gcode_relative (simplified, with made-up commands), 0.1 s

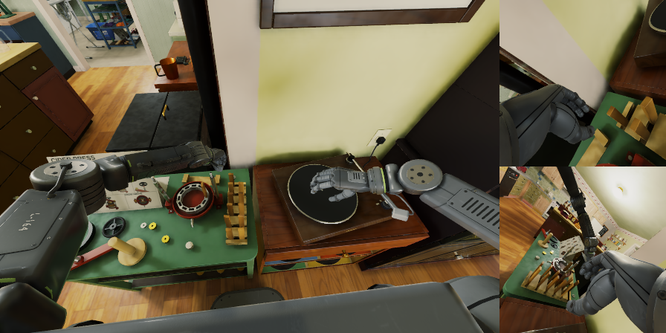R 360 -240 341, 14 37 -92, 34 86 39, 49, tips 12 8 104, 17 69 105, 3 70 105, -11 70 102, -23 72 92. L 615 67 187, 2 -1 -100, -89 45 -3, 24, tips 12 -22 104, 20 -58 105, 5 -58 105, -9 -34 55, -18 -33 50. Base. Head -6 52. Camera 129 -9 788, 62 -6 -78, -10 -99 0

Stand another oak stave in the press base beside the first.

T1 G91 G1 X0.0 Y0.0 Z0.0 A0.0 B0.0 C0.0 S48.5
T2 G91 G1 X-1.1 Y-8.0 Z-5.5 A0.1 B0.4 C4.0 S23.5
